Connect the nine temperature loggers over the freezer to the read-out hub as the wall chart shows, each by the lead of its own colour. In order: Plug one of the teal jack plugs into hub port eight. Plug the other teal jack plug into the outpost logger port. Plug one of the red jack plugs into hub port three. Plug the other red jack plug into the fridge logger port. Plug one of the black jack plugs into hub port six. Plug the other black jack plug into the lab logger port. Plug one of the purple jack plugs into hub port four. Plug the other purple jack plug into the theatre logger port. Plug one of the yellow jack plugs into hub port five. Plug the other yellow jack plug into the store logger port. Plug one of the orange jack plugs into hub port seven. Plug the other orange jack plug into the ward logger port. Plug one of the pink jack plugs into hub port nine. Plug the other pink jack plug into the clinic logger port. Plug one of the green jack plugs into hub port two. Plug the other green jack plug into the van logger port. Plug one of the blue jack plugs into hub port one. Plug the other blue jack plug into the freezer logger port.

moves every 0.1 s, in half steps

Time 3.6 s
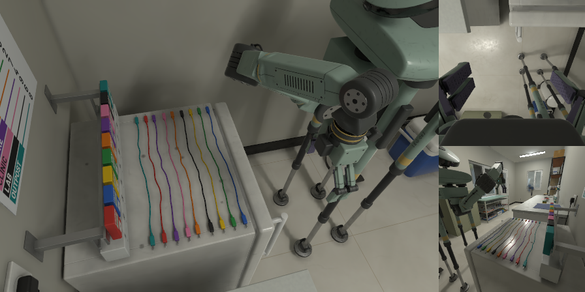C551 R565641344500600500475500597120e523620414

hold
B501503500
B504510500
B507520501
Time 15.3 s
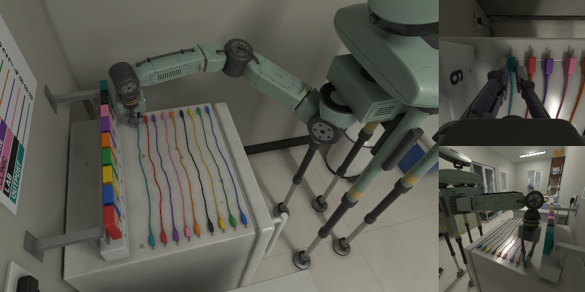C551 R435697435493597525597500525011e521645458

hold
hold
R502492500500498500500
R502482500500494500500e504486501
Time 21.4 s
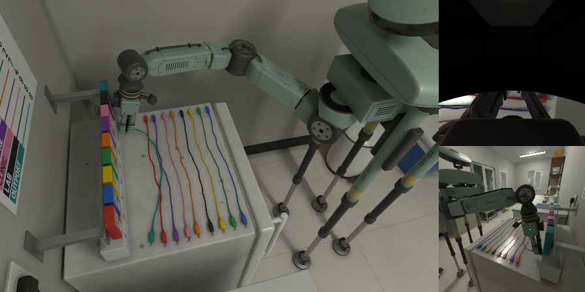C551 R430691422475597493475501597011e525650466

R500500500500500500511
hold
hold
hold
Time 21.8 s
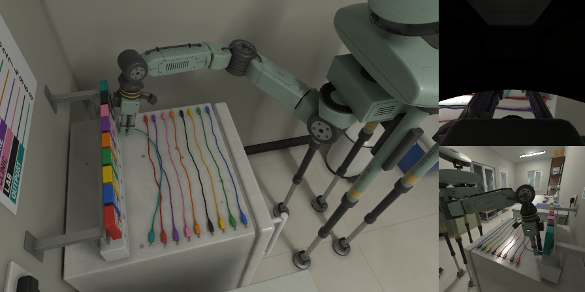C551 R430691422475597493475501597022e525650466

R502496500
R504488503
R510478500502498500500
R519470485502494500500
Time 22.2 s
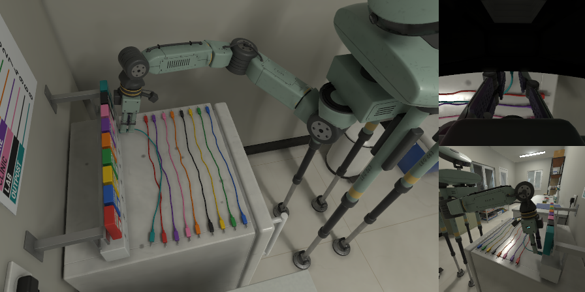C551 R432688422475597493474500597022e526649466

R527466464500486500500
R532472437500474500500e499486494
R535484411500464500500e491490484
R537496391500458500500e482500476
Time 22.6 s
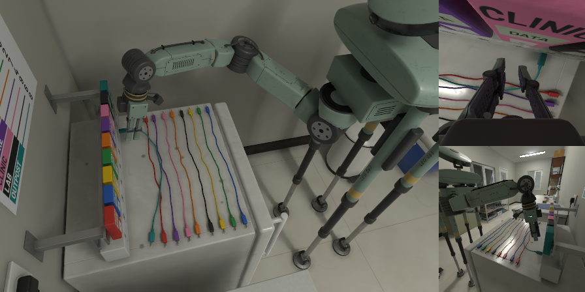C551 R439683406477597488454500589022e525646465

R537504381500454500500e474506467
R537506377500452498500e469508458
R537506377498452498500e466508451
R535504378498454500500e467508447
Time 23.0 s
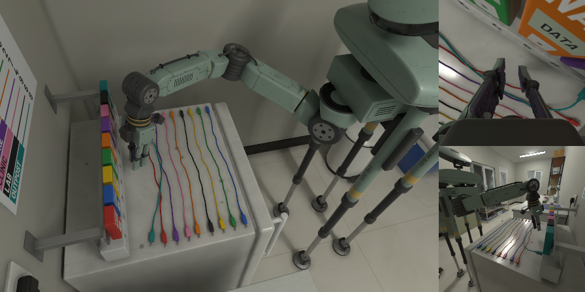C551 R447684380483597481426500567022e519648456

R535504376500454500500e467508439
R538506373500452500500e466508431
R537506377498452500500e469506427
R535506376498452500500e470508419
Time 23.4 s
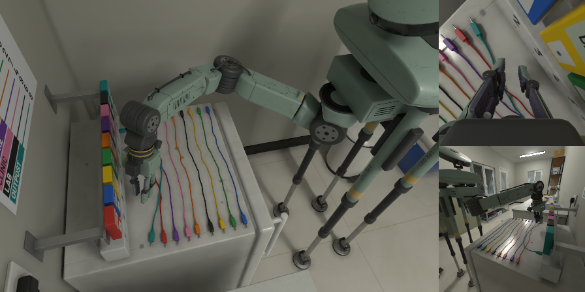C551 R455685352491597476407500537022e512649441

R535506380500454500500e473508414
R530506396500460500500e480506421
R526504415498468500500e487504437
R517502444498480502500
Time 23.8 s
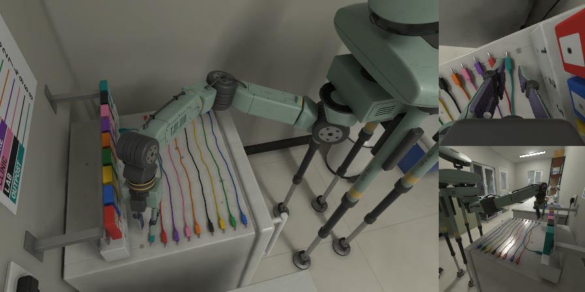C551 R461686332498597474401501510022e507650424

R508500467500488502500
R503500484
R501500496
hold
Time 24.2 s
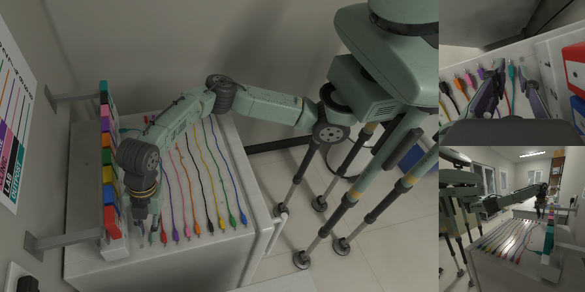C551 R462686329498597475400500507022e507650420

hold
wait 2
R498500500
R498500498
hold
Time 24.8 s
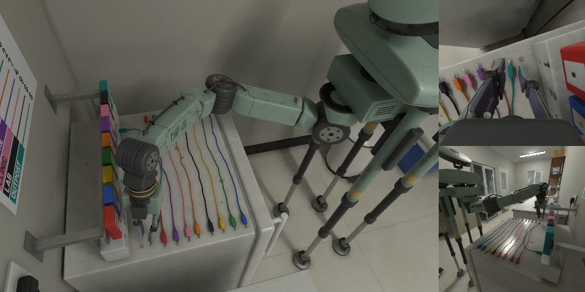C551 R462686328498597474400500507022e507650420

hold
hold
R501508504500496500500
R502516509500494500500
R501528514500490500500
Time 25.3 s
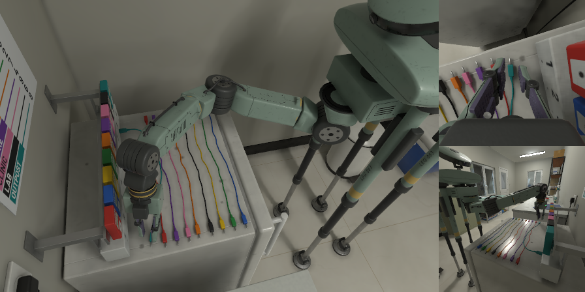C551 R462689329499597474400500504022e507651421

R503538519500488500500
R503540519500490500500
R503534517500494500500
R502524513500496500500
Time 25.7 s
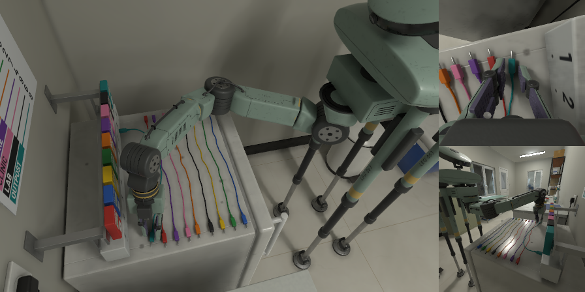C551 R462697333500597474400500497022e506657425

R501514506500498500478
hold
hold
hold
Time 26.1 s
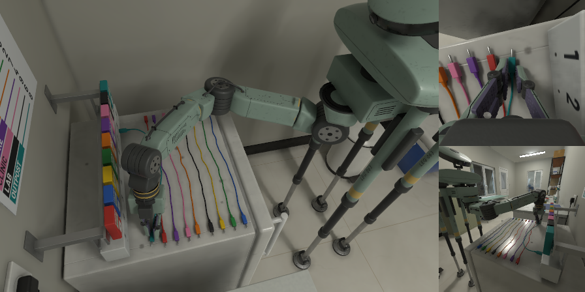C551 R463698334501597474400500497011e506658426

hold
hold
hold
hold
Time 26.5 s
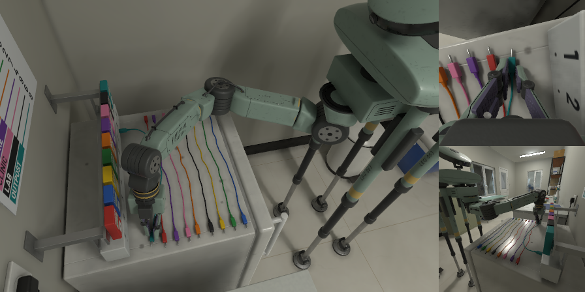C551 R463698334501597474400500497011e506658426

R501490504e500488500
R502480511500502500500e504484511
R511468528500508500500e509482530
R523460551500516500500e516480556
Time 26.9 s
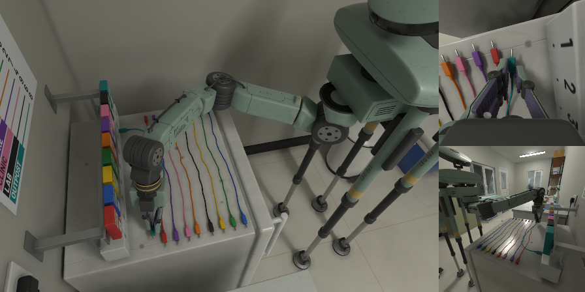C551 R464693338499597474400499501011e507655429

R538458580500524498500e527476584
R550460601500530498500
R558460615500534498500
R560462617500536498500e560486613
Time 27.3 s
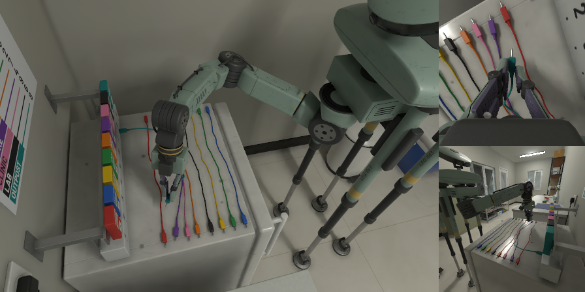C551 R475684360493596475403499524011e515651450

R559464621500536498500e571480609
R559466621501536496500e581480603
R557466620501538496500e586482593
R551466619501540496500
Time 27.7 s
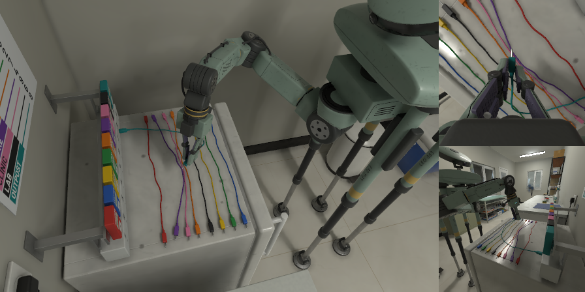C551 R487676386486596477414500550011e533647473

R533468618500546498500
R514472619500552498500e587486559
R492476619500562498500e581478546
R474476619502568498500e567474531
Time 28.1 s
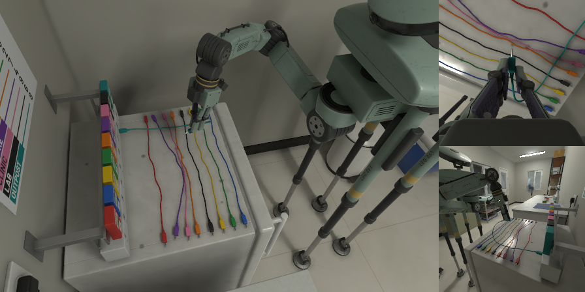C551 R489670411479596484442500581011e552645487

R453478609502562498500e542474514
R437482600500554500500e524478504
R417482584500538500500e494482491
R397484570502524500500e464488477
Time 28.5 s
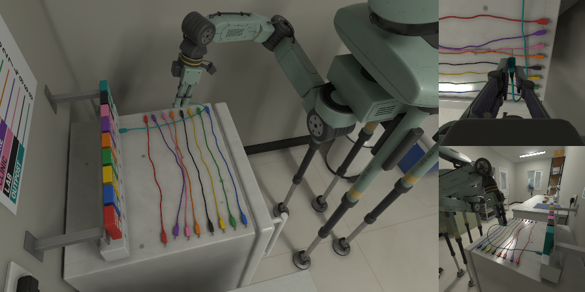C551 R474666431476597492472501596011e557640488

R381490549e440492462
R369498535502504502500e426496452
R372506521e423500445
R382512511e424502441
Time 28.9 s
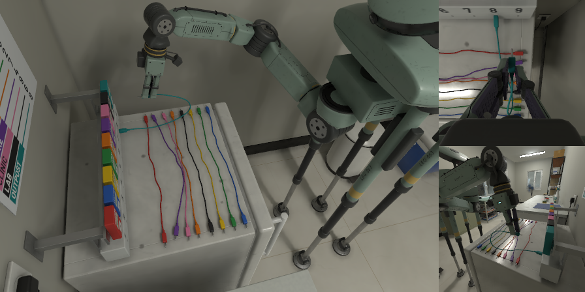C551 R448666438477597493476502597011e542639478

R402514500e435504443
R422512492
R451508491
R471504493
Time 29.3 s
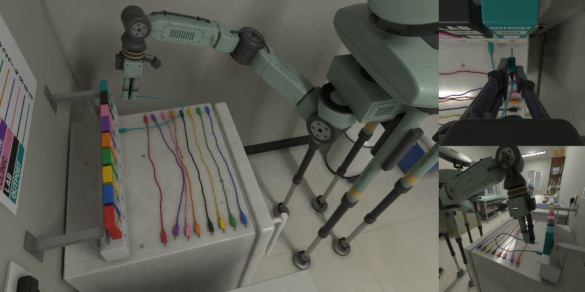C551 R434668437476597493476501597011e530640467

R489504496
R496502497
hold
hold
R490500498
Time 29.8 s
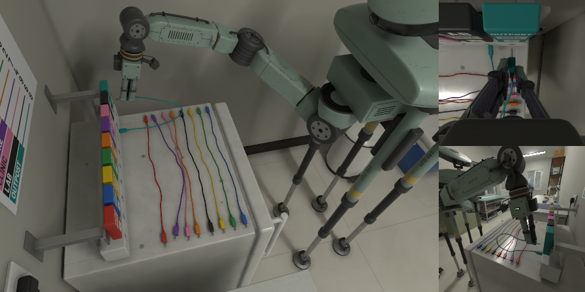C551 R433668437475597493475500597011e529640467

R483500495
R479502492
R481502494502500502500
R481502494
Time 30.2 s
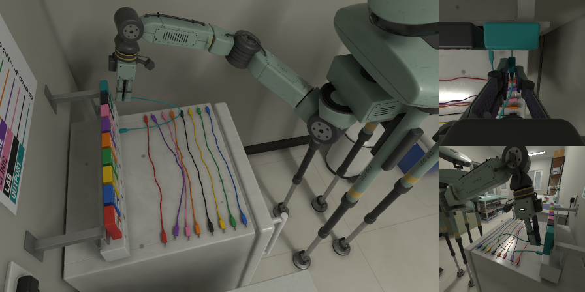C551 R429668436475597493475500597011e526641463

R479502492499500504500
R481502492
R483504493
R487504494499500504500
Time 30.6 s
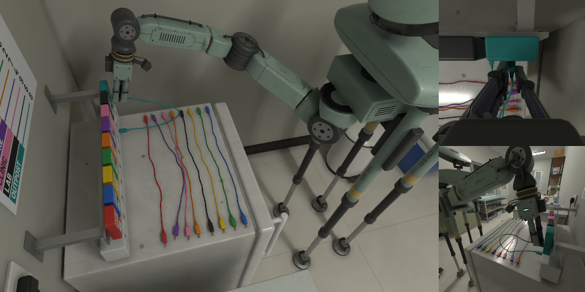C551 R427668435475597493476500597011e524641460

R491504496
R496502499500500502500
R502500502500500500500
hold
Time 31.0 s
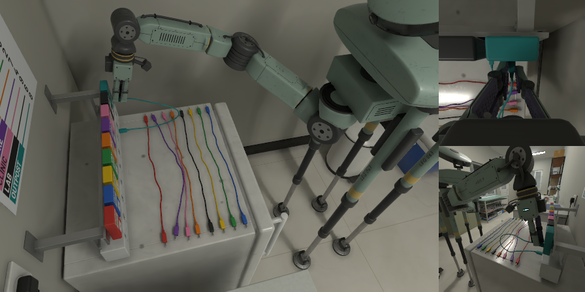C551 R427668435475597494475500597011e524641461

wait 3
R502498502
hold
R504500503
hold
hold
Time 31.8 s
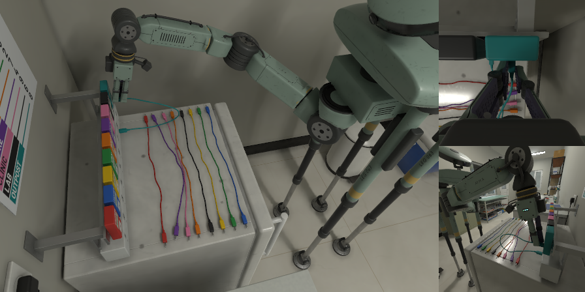C551 R427668435474596493475500597011e525641461

R498500500500500500500
R494500497500500502500
R493500497
hold
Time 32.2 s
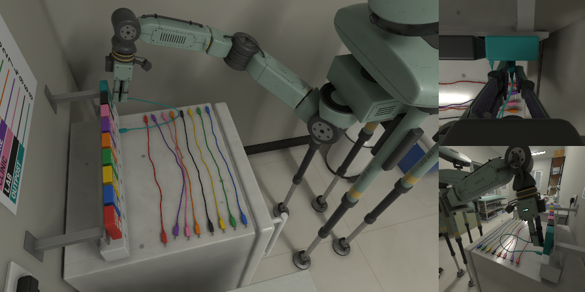C551 R427668435474596493475500597011e524641461

R496500499500500500500
R500500502
R500500502500500500500
Re504492501
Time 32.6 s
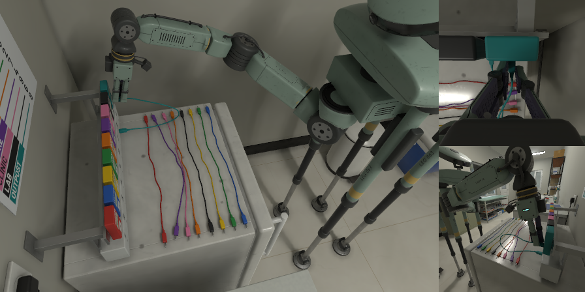C551 R427668435475597493475501597011e524641461

hold
hold
hold
hold
R498500502502502500511
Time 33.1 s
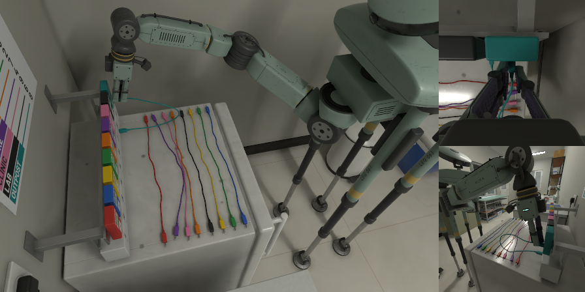C551 R427668435475597493475500597011e525640461

hold
R500500500500500500500
hold
hold
hold
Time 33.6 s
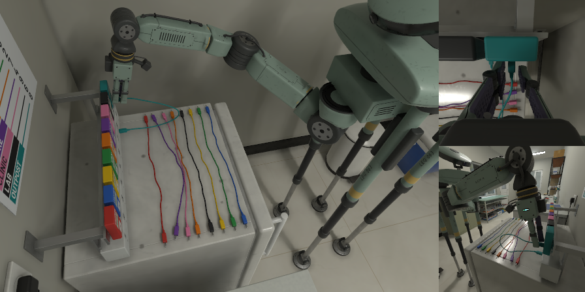C551 R427668436475597493475500597022e525640461

R502494500
R506484501
R513472494500496500500
R522464478500490500500
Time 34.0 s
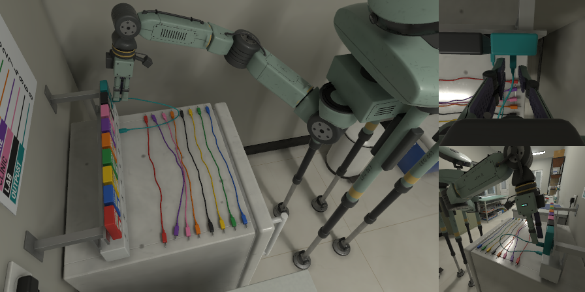C551 R429664435475597493473500596022e525639461

R532464451500480500500
R541474424500468500500
R545492403500458500500e502496500
R546508386500452498500e495502493
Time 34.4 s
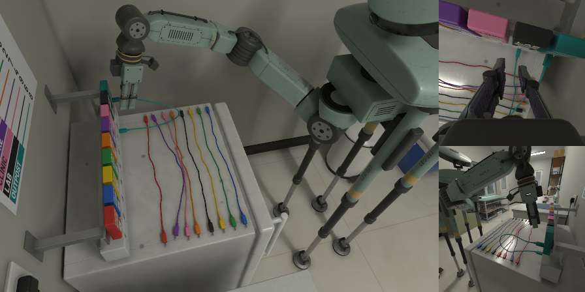C551 R438660417477596487450499586022e526637461

R547522377500450498500e484514487
R546532376498448500500e479524484
R545538378498448500500e474524477
R547538377498448498500e469526468
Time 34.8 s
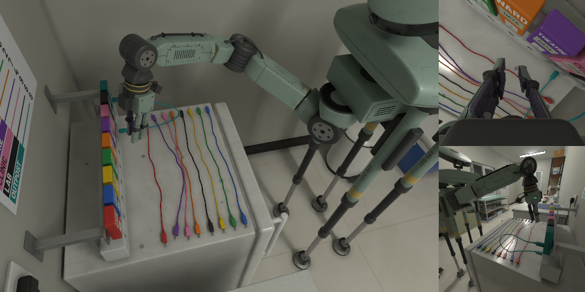C551 R448667391484597480421499561022e523640458

R548538375500448498500e467526459
R545538378500448500500e466526453
R546538376498448500500e467524447
R545538378498448500500e467524439
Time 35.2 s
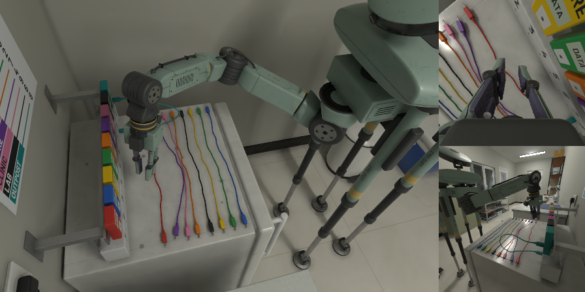C551 R458675364493597475404500527022e515646448

R547540377498448500500e465524428
R545538378500450500500e468520421
R544536384500452500500e474520422
R538532397498456500500e479520425
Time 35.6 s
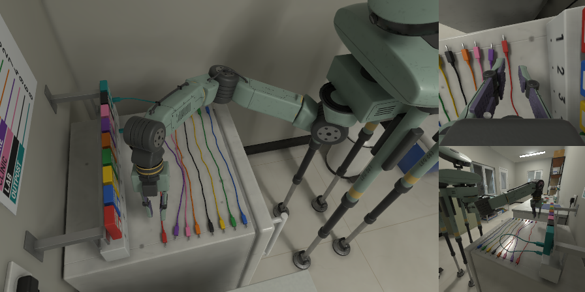C551 R467683338503597475401500489022e509650431

R529524422498466500500e485516438
R520516445500478500500e492510456
R511508472500488500500
R504504489
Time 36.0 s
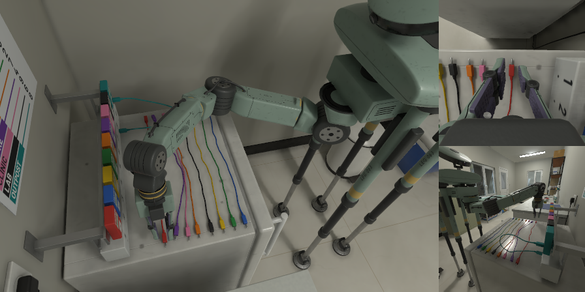C551 R471686328507597476403501474022e506652420

hold
hold
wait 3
R498498500
hold
